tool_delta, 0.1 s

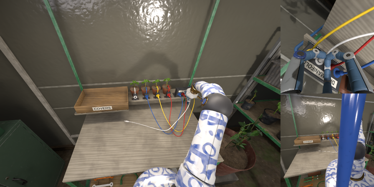R 413 600 716, 12 84 53, -97 22 -13, 0, tips 0 -12 133, 3 2 133, -7 5 132. Base. Camera 795, 0 62 79, 100 0 0

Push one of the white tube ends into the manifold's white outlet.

R488504505500499499526t500522480i471483463m526485469 B500500500
